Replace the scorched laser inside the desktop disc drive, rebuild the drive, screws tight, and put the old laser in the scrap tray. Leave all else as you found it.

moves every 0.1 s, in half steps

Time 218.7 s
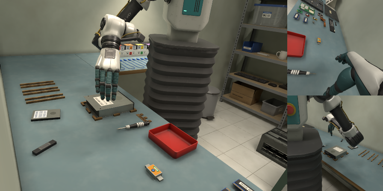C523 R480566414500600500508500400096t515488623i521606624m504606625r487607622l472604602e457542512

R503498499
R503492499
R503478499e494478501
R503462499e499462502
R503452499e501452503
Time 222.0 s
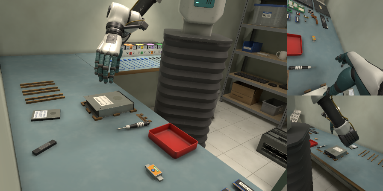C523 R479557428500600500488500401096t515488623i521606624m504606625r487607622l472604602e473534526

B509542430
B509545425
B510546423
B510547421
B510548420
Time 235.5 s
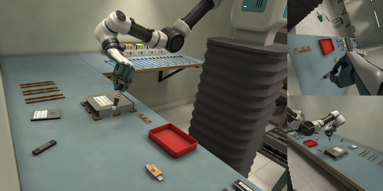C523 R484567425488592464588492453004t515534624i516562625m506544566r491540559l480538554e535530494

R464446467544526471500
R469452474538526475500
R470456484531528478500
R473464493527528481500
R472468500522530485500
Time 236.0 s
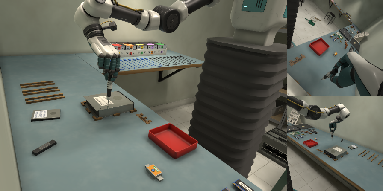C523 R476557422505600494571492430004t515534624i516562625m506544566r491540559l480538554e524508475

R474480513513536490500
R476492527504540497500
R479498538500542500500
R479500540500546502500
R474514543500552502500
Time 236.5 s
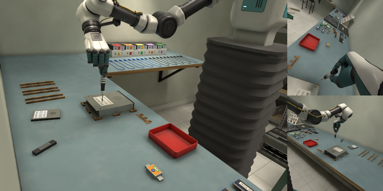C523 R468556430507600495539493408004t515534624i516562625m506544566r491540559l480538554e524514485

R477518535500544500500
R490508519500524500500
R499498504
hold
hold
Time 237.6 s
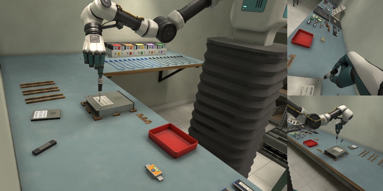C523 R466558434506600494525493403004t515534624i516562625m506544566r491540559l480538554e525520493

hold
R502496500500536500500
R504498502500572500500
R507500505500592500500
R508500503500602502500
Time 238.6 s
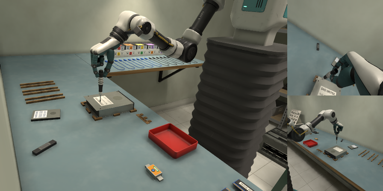C523 R467560434496600492410493457004t515534624i516562625m506544566r491540559l480538554e553541490

R506502497502606500500
R506502497502610500500
R507500495502612500500
R505500495502610500500
R504500497502602500500
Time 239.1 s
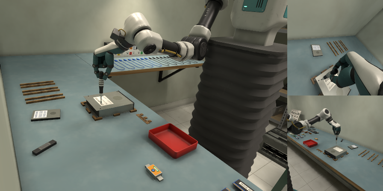C523 R467561434491600498414493550004t515534624i516562625m506544566r491540559l480538554e556532470

R502500496502594500500
R504498499502568500500
R504494501500532500500
hold
hold
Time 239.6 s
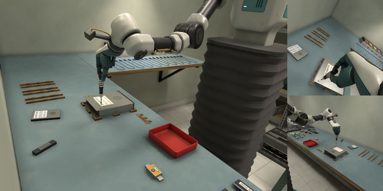C523 R467562434492600503447493585004t515534624i516562625m506544566r491540559l480538554e548520461

R504498501
R504508497500500502500
R504516497498500504500
R504514497
R504506499
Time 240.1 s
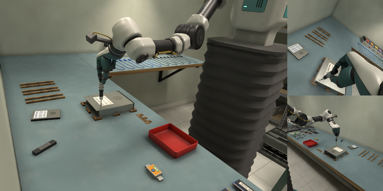C523 R468565433490599502447493585004t515534624i516562625m506544566r491540559l480538554e549521462

hold
R502500500
R502500500
hold
hold
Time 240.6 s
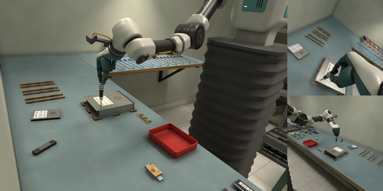C523 R468565433490599502447493585004t515534624i516562625m506544566r491540559l480538554e548521461

hold
R504492501
R504486501
R500488498
R499492496
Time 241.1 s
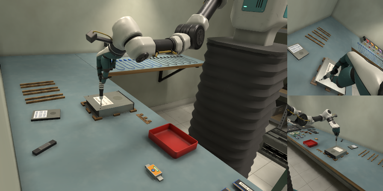C523 R468564433490600502447493585004t515534624i516562625m506544566r491540559l480538554e548521461

R500500498
R502506500
R504506501
hold
hold
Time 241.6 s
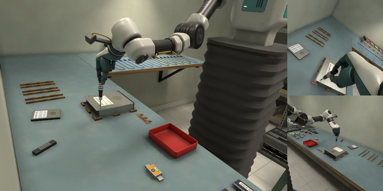C523 R467565433490599502447493585004t515534624i516562625m506544566r491540559l480538554e548521461

R502496500
R502492500
hold
R504494499
R504498499
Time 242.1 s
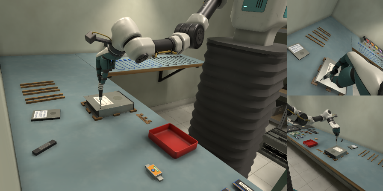C523 R467564433490599502447493585004t515534624i516562625m506544566r491540559l480538554e548520461

R504502501
hold
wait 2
R502496500
R502492500
hold
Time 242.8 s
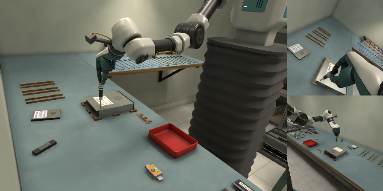C523 R467564433490600502447493585004t515534624i516562625m506544566r491540559l480538554e548521461

hold
R504498501
R504502501
hold
hold
R502494500
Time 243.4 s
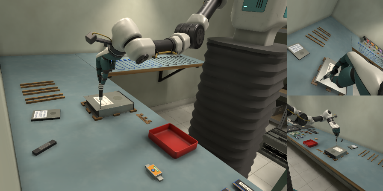C523 R467565433490599502447493585004t515534624i516562625m506544566r491540559l480538554e548521461

R502492500
R502492500
hold
R504498499
R504502499
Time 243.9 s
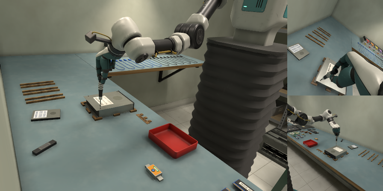C523 R467564433490599502447493585004t515534624i516562625m506544566r491540559l480538554e548521461

hold
hold
R502500500t500504499i500496499m500499508r500500507l499501506
R502502500t501515495i502485495m500499506r499501505l499502504
R504504501t503525490i504475490m500500501r499501501l500502500
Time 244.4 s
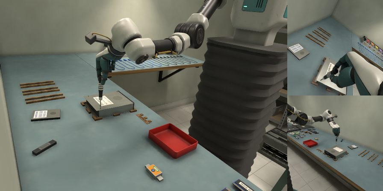C523 R467565433490599502447493585003t515535624i516562625m507543572r490540564l479539558e548520461

R504506501t504529487i506471487m500500497r500500497l501501497
R504508501m500500497r500500497
R504510501m500500497r500500497l500500498
Rt506528488m500500497l500500498
Rm500500497r500501497l500500498
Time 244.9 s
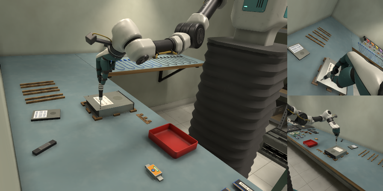C523 R467565433489599502447493585002t514536624i515561625m507543566r490540559l479540554e548520461

hold
Rt506528488m500501498r500501498l500501498
Rm500501498l502498501
hold
hold
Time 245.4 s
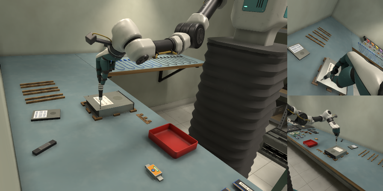C523 R467565433489599502447493585003t514535624i515561625m507544564r490541557l480538554e548520461

hold
hold
hold
hold
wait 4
R504512501500496498500
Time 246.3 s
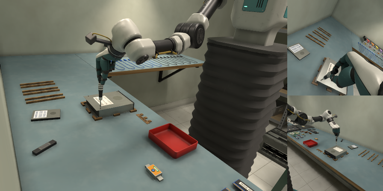C523 R467565433489599502447493585003t515535624i515561625m507544564r490541557l480538554e548520461

R504512502500480498500
R505512505500462498500
R505512505500450498500
R505512505502448500500
R504512502502448500500
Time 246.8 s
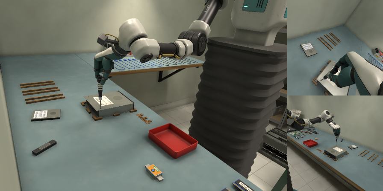C523 R467565433489599498423493564003t519535624i515561625m507544564r490541557l480538554e554529467

R504512502500448498500
R502512502500446498500
R502510502502446498500
R504510502502448498500
R504510502500448500500
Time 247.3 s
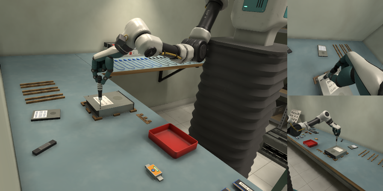C523 R467565433491599495403493522002t522536624i515561625m507544564r490541557l480538554e558537476

R502510502500448500500
R502510502500448498500
R502510502502446498500
R502510500502446498500
R500510500500446498500
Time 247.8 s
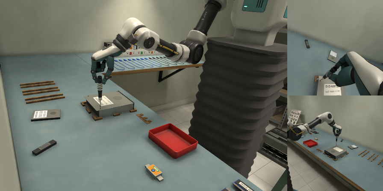C523 R466565434494599492403492476000t526537624i515561625m507544564r490541557l480538554e557541486

R502510500500448498500
R502508500500448500500
R502508500500446500500
R502508500502448498500
R502508500502448498500
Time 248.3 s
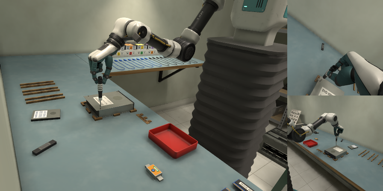C523 R466565433498599490424492435000t528539623i516560625m507544563r490541557l480538554e549540496

R502508500500446498500
R502508500500446498500
R502508500502448498500
R502508500502448498500
R502506500502448498500
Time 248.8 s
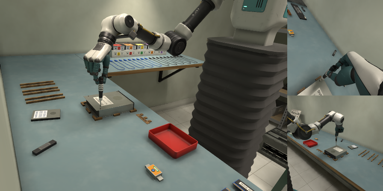C523 R465566433503600491462492408000t529540623i516560625m507544563r490541557l480538554e538534499

R502506500502448498500
R502508500502448498500
R504506501500450498500
R504506501500468498500
R504506502502486500500
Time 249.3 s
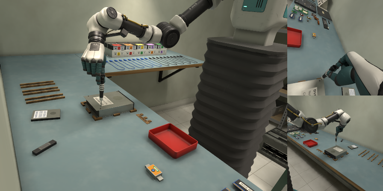C523 R465566432507599493501492400000t529540623i516560625m507544563r490541557l480538554e529525495

R506506503502496500500
hold
hold
hold
hold
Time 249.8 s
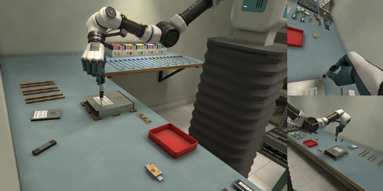C523 R465566433507600493503493400000t529540623i516560625m507544563r490541557l480538554e529525495

R504500502t487500500i502491497m499499511r500499509l499501506
R504496502t487502500i500496499m499499510r500499507l499501505
R502496502t489508498i501492498m500500504r500500503l499502501
Rt499514496m500500497r500500497l501501497
Rt504513496
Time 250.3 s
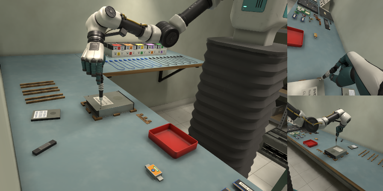C523 R465565433507600493503493400000t517537624i515562625m506543570r490541562l479539556e529525495

Rt503508498i501493498m500500497r500500497l501501498
Rt499504499i500496499m500500497r500500497l500500498
Rr499501498l500501498
Ri501496499m500501499l501499500
Rt500505499l501499500
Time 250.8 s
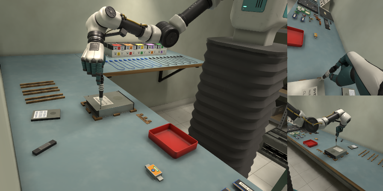C523 R465565433507600494503493400001t518537624i515562626m506543566r490541559l479540554e529525495

hold
Rt501505498l501499500
Ri501495498
Ri500494498
hold
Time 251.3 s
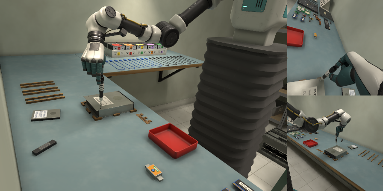C523 R465565433507600494503493400002t519537624i516562625m506544567r490541559l479538554e529525495

hold
R504496501
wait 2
R502490500
R504484501500506500500
R504482501500540500500
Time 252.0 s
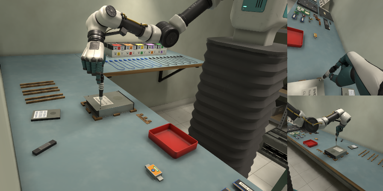C523 R465564433507600493502493400002t519537624i515562625m506544567r490541559l479538554e529525495

R506488503500578500500
R510492503500598500500
R510492503500604502500
R508494501500604502500
R506496499500604500500
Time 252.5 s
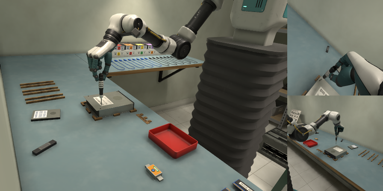C523 R466563434500600490428493431002t519537624i515562625m506544567r490541559l479538554e547539496

R506496499500602500500
R506498497502604500500
R506498497502606500500
R509496495502608500500
R507494495502608500500
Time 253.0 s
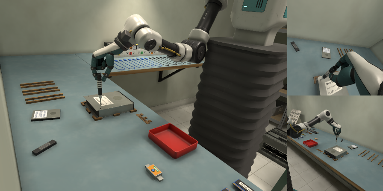C523 R467563434493599493402494519002t519537624i515562625m506544567r490541559l479538554e558537477

R505494495502608500500
R505494495502600500500
R505494495502586500500
R504494497502572500500
R504494497500562500500
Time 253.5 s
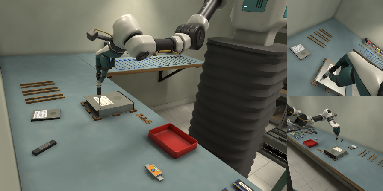C523 R467563432490599502449493586002t519537624i515562625m506544567r490541559l479538554e548520461

R504494501500540500500
hold
R504496501
hold
R502496500
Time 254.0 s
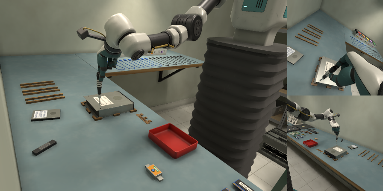C523 R467562433491599504465493593002t519537624i515562625m506544567r490541559l479538554e544513457

R503496506
R505496511
hold
hold
R502496502
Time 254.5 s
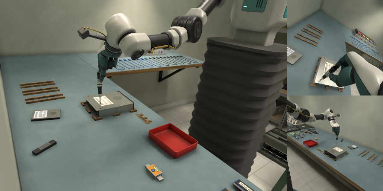C523 R468562434491600504465493593002t519537624i515562625m506544567r490541559l479538554e544514458

hold
R504498501
R513508494505500507500
R519514490509500511500
R515514492507500509500
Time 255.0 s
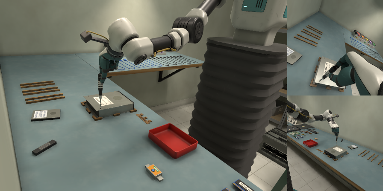C523 R469564433487599507465489593002t519537624i515562625m506544567r490541559l479538554e546515458

R506506497
R502500500
hold
hold
hold
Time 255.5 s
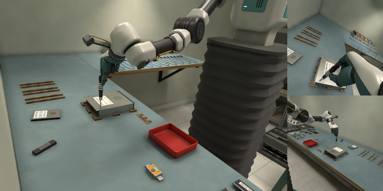C523 R469565433485599508465487593002t519537624i515562625m506544567r490541559l479538554e546515457

R504498502500476500500
R503498504500452500500
R505500509500442500500
R503498508500438502500
R499500510500422502500
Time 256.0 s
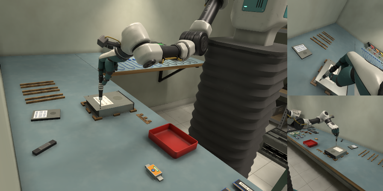C523 R469566434484599501433488573001t520537624i515562625m506544567r490541559l479538554e556529466

R497500512500406500500
R495498511502398500500
R493496509500394502500
R491494507500398502500
R492494503500404502500
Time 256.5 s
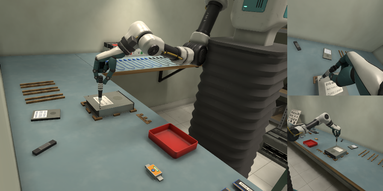C523 R467566436489599489401488493001t520537624i515562625m506544567r490541559l479538554e561543487

R492494499498408502500
R492494499498410500500
R492494497500410500500
R493494495500410500500
R493496495498408498500
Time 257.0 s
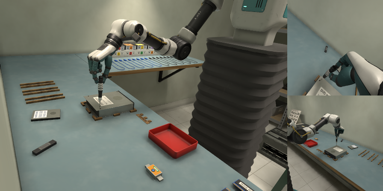C523 R465566435500599484438488422001t520537624i515562625m506544567r490541559l479538554e545539503

R491494493498404498500
R493494493500414498500
R497494494498432500500
R501494494498446500500
R501494494500450500500
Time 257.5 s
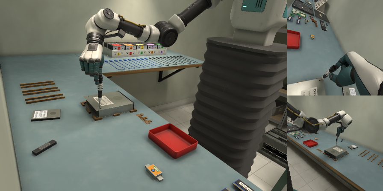C523 R463566434510599488502487401001t520537624i515562625m506544567r490541559l479538554e527523497

R503492494500454500500
R502488496500470500500
R504486501500492500500
R504488502500520500500
R505492507502540500500
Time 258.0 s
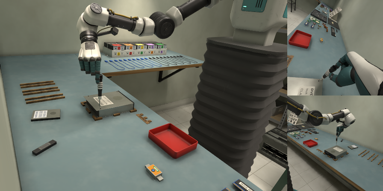C523 R463564433513599490518487402001t520537624i515562625m506544567r490541559l479538554e523517492

R507492507500548500500
R507492507500550500500
R509494505500562500500
R511496505500582500500
R514496504498594500500
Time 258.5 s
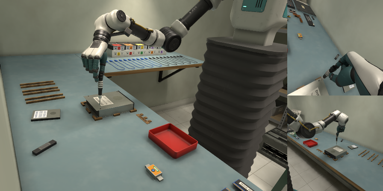C523 R464564435506599485464488407001t520537624i515562625m506544567r490541559l479538554e536533504

R514494504498594502500
R514494502500592502500
R512496502502590500500
R512496500502590500500
R512498498502592500500
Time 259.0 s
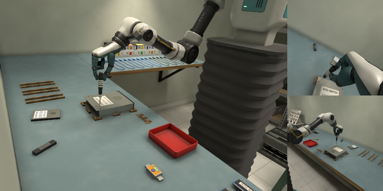C523 R467563436492599485407487465001t520537624i515562625m506544567r490541559l479538554e557543494

R513498496502596500500
R513498492502604500500
R511496489502606500500
R510496487502606500500
R508494487502600500500
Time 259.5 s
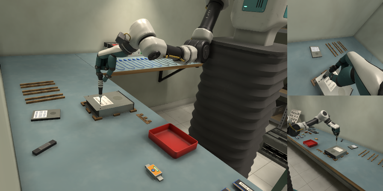C523 R469563435483599497416488552001t520537624i515562625m506544567r490541559l479538554e560535472

R507494489502584500500
R505494493500568498500
R505496493500560498500
R503494494500554500500
R504494497500532500500
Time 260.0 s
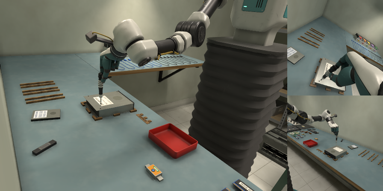C523 R469563433485599508463487592001t520537624i515562625m506544567r490541559l479538554e547516458

hold
R504496501
hold
R502496502500496500500
R504492502500478502500
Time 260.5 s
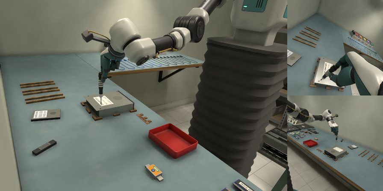C523 R469563433486599508467487593001t520537624i515562625m506544567r490541559l479538554e546514457

R505490507498460502500
R507488509498450504500
R507488505499438504500
R510490497500430502500
R509492489500424502500
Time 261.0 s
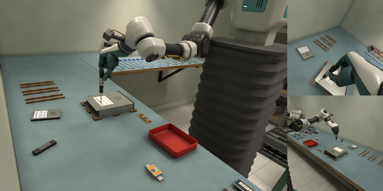C523 R470561433482598499427488567001t520537624i515562625m506544567r490541559l479538554e559532467

R508494485500424502500
R508496483500422500500
R508496485500422500500
R510496485500422500500
R510496485500424502500
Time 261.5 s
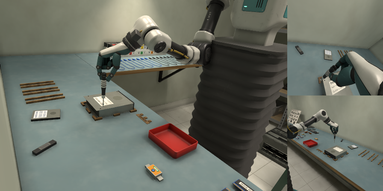C523 R472561429488598487401488504001t520537624i515562625m506544567r490541559l479538554e565540478

R509496479500422502500
R507498477500422500500
R507500475500422500500
R507502473500422500500
R510502471500422500500
